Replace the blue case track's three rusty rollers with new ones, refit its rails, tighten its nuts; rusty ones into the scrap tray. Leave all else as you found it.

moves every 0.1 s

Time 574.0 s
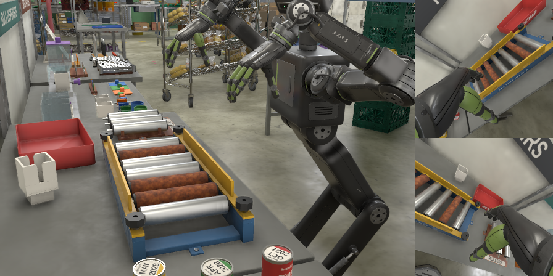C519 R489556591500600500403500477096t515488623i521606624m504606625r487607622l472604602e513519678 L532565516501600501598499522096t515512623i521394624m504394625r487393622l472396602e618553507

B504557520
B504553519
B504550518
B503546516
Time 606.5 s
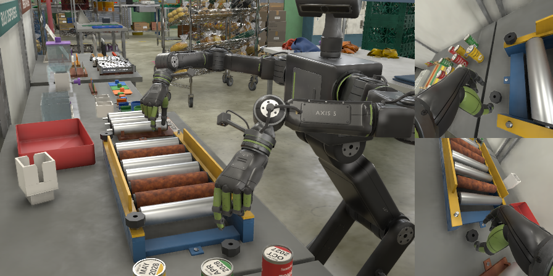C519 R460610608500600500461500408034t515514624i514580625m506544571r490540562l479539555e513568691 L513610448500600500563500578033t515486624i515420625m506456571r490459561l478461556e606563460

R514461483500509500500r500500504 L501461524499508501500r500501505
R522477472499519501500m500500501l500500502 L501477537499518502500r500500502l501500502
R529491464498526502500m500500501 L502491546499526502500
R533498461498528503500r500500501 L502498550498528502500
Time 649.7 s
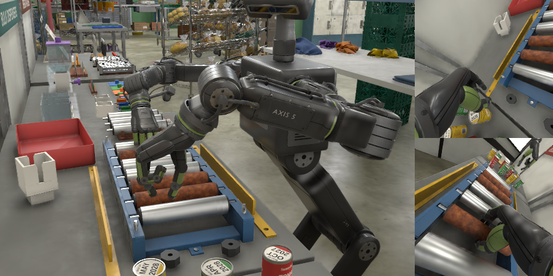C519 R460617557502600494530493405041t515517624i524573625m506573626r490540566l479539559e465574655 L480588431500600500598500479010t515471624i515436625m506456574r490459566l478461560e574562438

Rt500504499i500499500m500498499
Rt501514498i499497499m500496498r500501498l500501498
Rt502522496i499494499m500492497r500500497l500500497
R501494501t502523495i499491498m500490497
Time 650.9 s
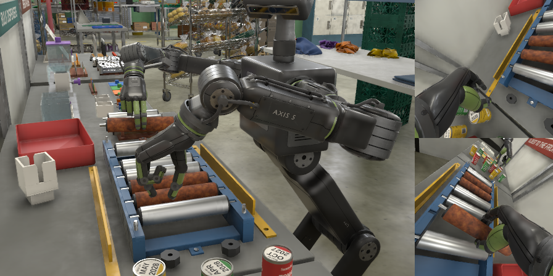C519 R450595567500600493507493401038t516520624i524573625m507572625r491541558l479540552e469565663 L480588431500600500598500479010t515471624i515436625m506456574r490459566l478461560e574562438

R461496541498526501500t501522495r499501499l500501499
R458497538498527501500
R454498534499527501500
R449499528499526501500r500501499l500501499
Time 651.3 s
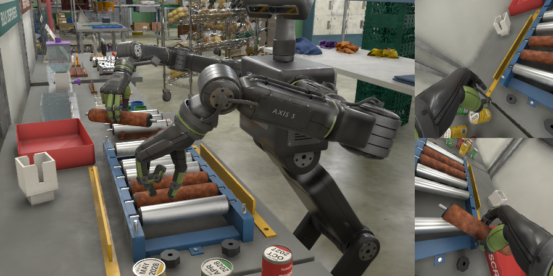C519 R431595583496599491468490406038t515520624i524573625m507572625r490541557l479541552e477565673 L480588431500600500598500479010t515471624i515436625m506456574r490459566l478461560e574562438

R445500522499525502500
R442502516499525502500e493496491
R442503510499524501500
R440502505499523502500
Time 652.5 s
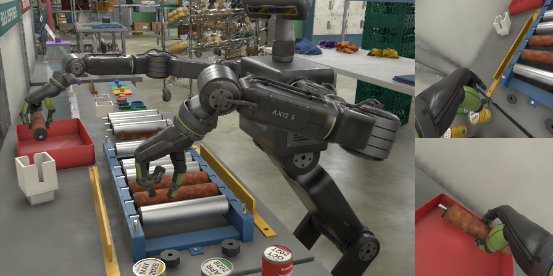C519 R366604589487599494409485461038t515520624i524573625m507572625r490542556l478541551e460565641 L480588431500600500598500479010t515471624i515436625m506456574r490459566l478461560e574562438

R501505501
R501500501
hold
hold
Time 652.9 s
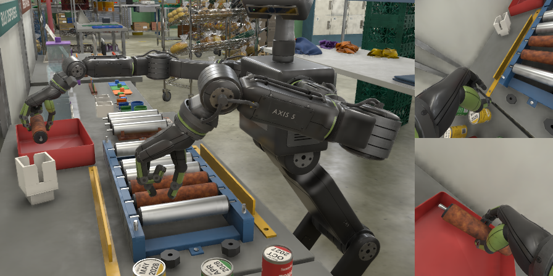C519 R365606589486599494409485460038t515520624i524573625m507572625r490542556l478541551e460566641 L480588431500600500598500479010t515471624i515436625m506456574r490459566l478461560e574562438

hold
hold
R503497500
hold
hold
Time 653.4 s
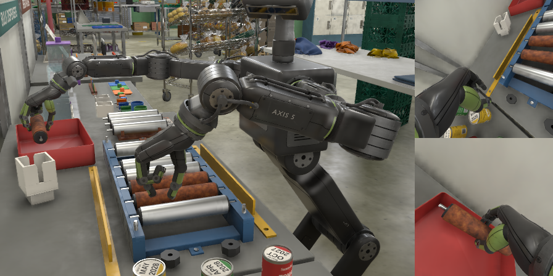C519 R366606589486599494409485460038t515520624i524573625m507572625r490542556l478541551e460566641 L480588431500600500598500479010t515471624i515436625m506456574r490459566l478461560e574562438

hold
R499506503
R498516503
R499526503
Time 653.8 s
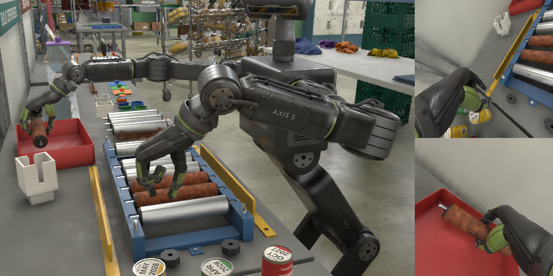C519 R365609589486599494409485460038t515520624i524573625m507572625r490542556l478541551e459568641 L480588431500600500598500479010t515471624i515436625m506456574r490459566l478461560e574562438

R500529502
R501524502
R502516501
R502510500
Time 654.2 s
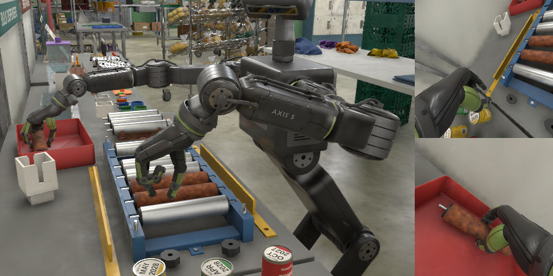C519 R365621589486599494409485460038t515520624i524573625m507572625r490542556l478541551e459573641 L480588431500600500598500479010t515471624i515436625m506456574r490459566l478461560e574562438

R502507501
R501503501
R501500501
Rt500522495i500490498m499488496r500501499
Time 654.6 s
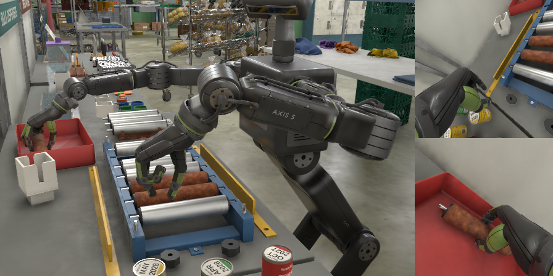C519 R365623589486599494409485460038t515520624i524573625m507572625r490542556l478541551e459575640 L480588431500600500598500479010t515471624i515436625m506456574r490459566l478461560e574562438

hold
R502499501t500516497i500493499m499491497r500501500
R501498501t500506499i499498499m500497499r500500501
Rt501499500i499501500m501501500
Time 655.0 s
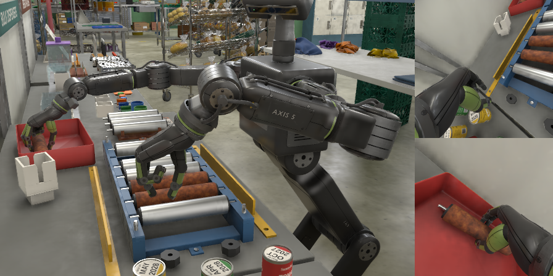C519 R365623589486599494409485460039t515519624i524573625m506573625r490543556l478541551e459575640 L480588431500600500598500479010t515471624i515436625m506456574r490459566l478461560e574562438

R501497501t501497500i499504500m501503500r500499500e500496498
R501494501t501496500i500505500m500505500
R502486501
R502477502t500498500i500502500m500503500r500499502l500499501
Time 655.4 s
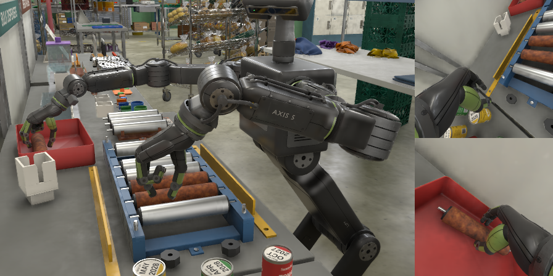C519 R365619589486599494410484460048t516515624i524578625m506578626r490542556l478541551e459573640 L480588431500600500598500479010t515471624i515436625m506456574r490459566l478461560e574562438

R501464502r500499504l500498505
R502455502t499500500l500499504
R511459507500495500500r500499506
R521470515500489500500l501500502
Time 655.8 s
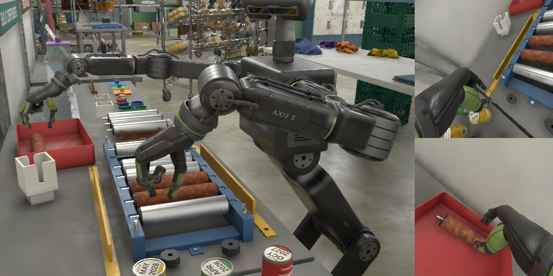C519 R368602591486599494412484456049t515514624i523578625m507578626r490540562l478540555e460566643 L480588431500600500598500479010t515471624i515436625m506456574r490459566l478461560e574562438

R531484525501482499500r500500504e513496538
R540494530501478499500r500500502l500500502e518502545
R544499532501476499500r500500502l500500502e520507544
R544501532501475498500e520509537
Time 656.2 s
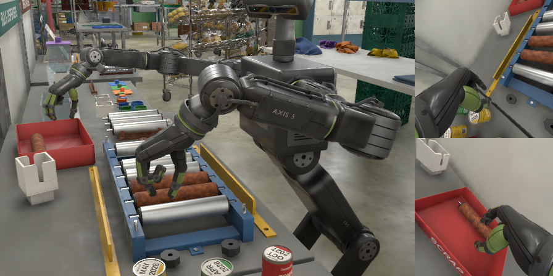C519 R384600603489599492430486430049t515515624i523578625m507578626r490540565l478540558e468566661 L480588432500600500598500479010t515471624i515436625m506456574r490459566l478461560e574562438

R544500531501474498500l500500502e522507533
R545501531501474498500
R545500531501474498500
R544500532501475498500l501499501
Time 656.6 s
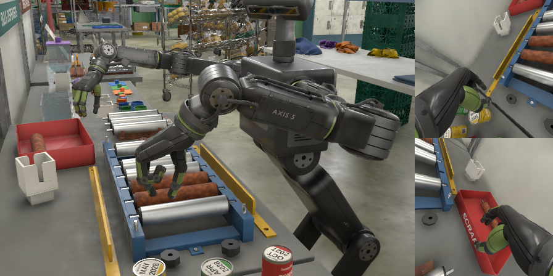C519 R403600616493599491460489409049t515515624i523578625m507578626r490540566l478540559e478569675 L480588431500600500598500479010t515471624i515436625m506456574r490459566l478461560e574562438

R544500532501475499500
R544500531501475498500
R545499531502474498500
R544500531502474498500e517498515
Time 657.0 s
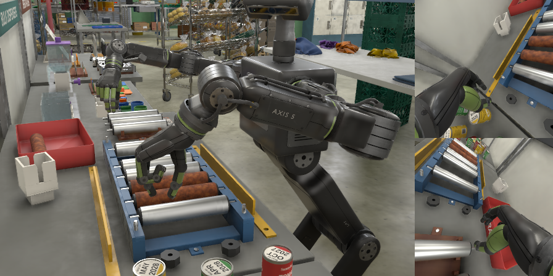C519 R422600629497600492496492400049t515515624i523578625m507578626r490540566l479539560e486571683 L480588431500600500598500479010t515471624i515436625m506456574r490459566l478461560e574562438

R543500531501474498500e517498513
R540501529501476498500e516499511
R534509524501481498500e513502510
R525517517501487499500e512502508
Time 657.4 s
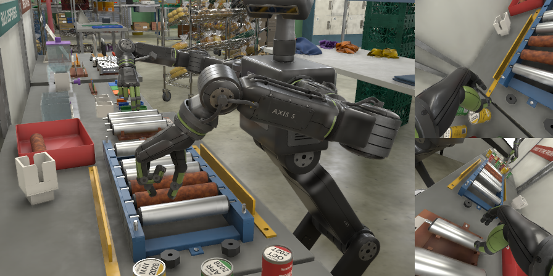C519 R437602639501600493526493404049t515515624i523578625m507578626r490540566l479539560e494570689 L480588431500600500598500479010t515471624i515436625m506456574r490459566l478461560e574562438

R515522510501493499500
R506520504
R502512501
hold
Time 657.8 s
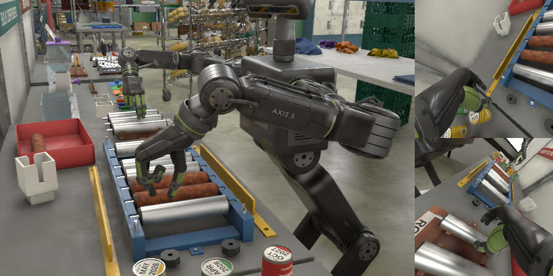C519 R439609641502600494530494405049t515515624i523578625m507578626r490540566l479539560e497571690 L480588431500600500598500479010t515471624i515436625m506456574r490459566l478461560e574562438

hold
hold
R501507500
R501515500
R501521500
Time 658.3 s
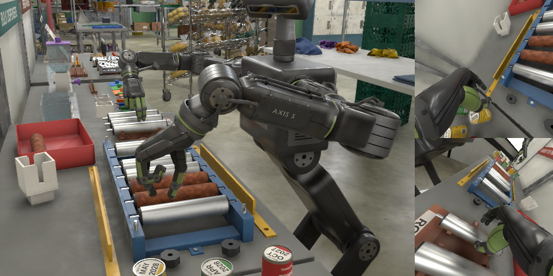C519 R440613641502600494530494405049t515515624i523578625m507578626r490540566l479539560e497572690 L480588431500600500598500479010t515471624i515436625m506456574r490459566l478461560e574562438

R501523501
R501519501
R501514500
R501507500
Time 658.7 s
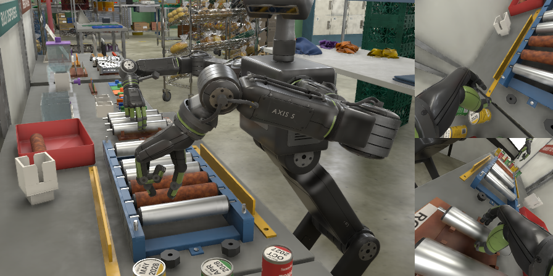C519 R440621641502600494530494405049t515515624i523578625m507578626r490540566l479539560e497573691 L480588431500600500598500479010t515471624i515436625m506456574r490459566l478461560e574562438

hold
hold
hold
hold
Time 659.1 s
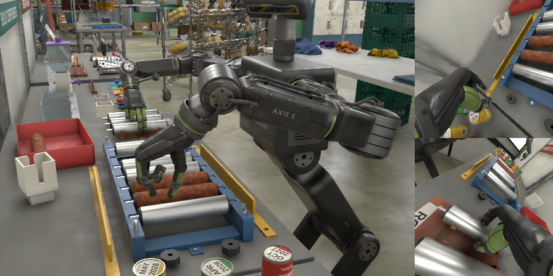C519 R439622641502600494530494405049t515515624i523578625m507578626r490540566l479539560e497573691 L480588431500600500598500479010t515471624i515436625m506456574r490459566l478461560e574562438

Rt500505500i500495500m500494500
hold
Rt500505500
Rt500499500i500496500m500494500
Ri500496500m499499500
Rt500504499i500499500m499498499
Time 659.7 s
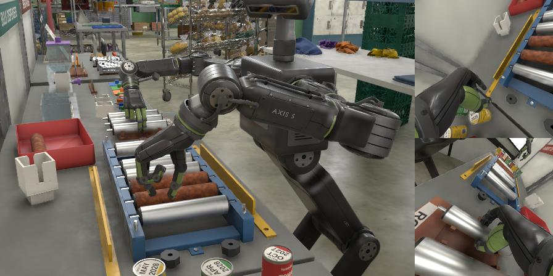C519 R439622641502600494530494405042t515515625i524572625m507572626r490540566l479539560e497573691 L480588431500600500598500479010t515471624i515436625m506456574r490459566l478461560e574562438

Rt501515498i500498499m499496498r500500498l500501498
Rt502523496i499494499m500491497r500500497l500500497
R501494500t502523495i499491498m500489496l501500497
R501484500t502522495i499489498m500488496r500500497l501500497
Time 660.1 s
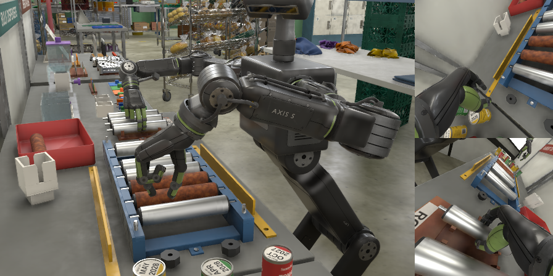C519 R439621641502600494530494405039t515519624i523572625m506572625r491540563l479539557e497573691 L480588432500600500598500479010t515471624i515436625m506456574r490459566l478461560e574562438

R501469499t502522495r500500497
R501453498l500500498
R504450490r500500497l500500498 L502499500
R507457475
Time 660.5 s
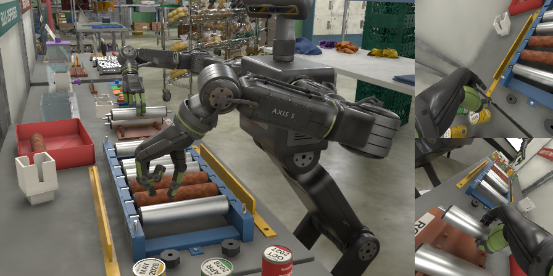C519 R440605639502600494530494405038t515519624i524572625m506572625r491540560l479539555e496571690 L480588432500600500598500479010t515471624i515436625m506456574r490459566l478461560e574562438

R511472460t501522495r499500497l500501498e489494493 Le499501500
R514487448e487496492
R517497441e485499489
R518500439r500501499l500501499e481500486
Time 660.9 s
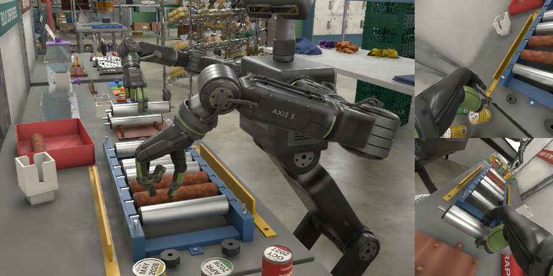C519 R445599619502600495530494405038t515519624i524572625m507572625r490540558l479540553e491570687 L480588432500600500598500479010t515471624i515436625m506456574r490459566l478461560e574562438

R517500439e477500482
R517500439e474500478
R517500440r500501499l500501499e473500474
R516500440e471498469
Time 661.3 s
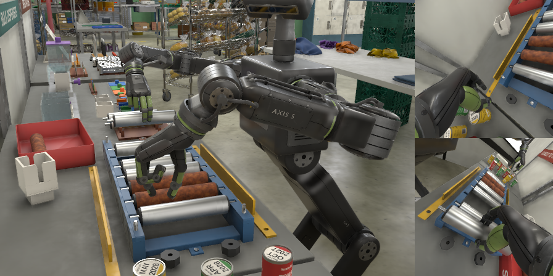C519 R452599592502600495530494405038t515519624i524572625m507572625r490541557l478541552e480570678 L480588431500600500598500479010t515471624i515436625m506456574r490459566l478461560e574562438

R516500440e471499466
R517500439r500502499e471498461
R516504444e475498462
R513512452e480501465
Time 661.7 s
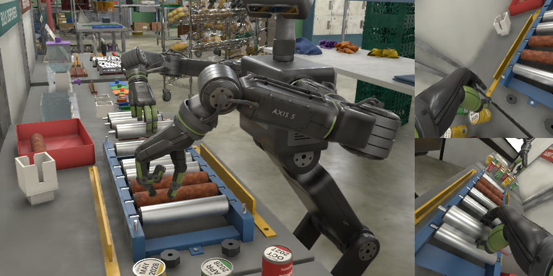C519 R458600569503600494530494405038t515519624i524572625m507572625r490542556l478542551e468568662 L480588431500600500598500479010t515471624i515436625m506456574r490459566l478461560e574561438

R510518467
R505520486
R501515499
hold
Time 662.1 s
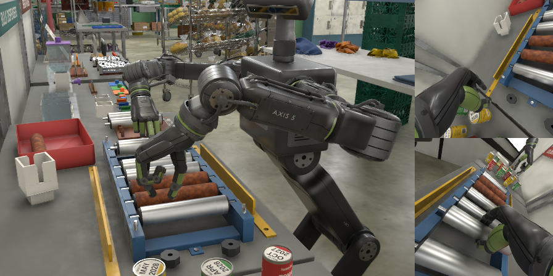C519 R461608557502600494530494405038t515519624i524572625m507572625r490543556l478542551e465572655 L480588431500600500598500479010t515471624i515436625m506456574r490459566l478461560e574562438

hold
hold
hold
hold
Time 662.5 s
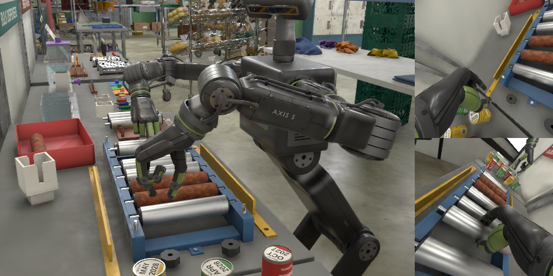C519 R460609557502600494530493405038t515519624i524572625m507572625r490543556l478542551e465572655 L480588431500600500598500479010t515471624i515436625m506456574r490459566l478461560e574562438

hold
R500498502
hold
R500498502
hold
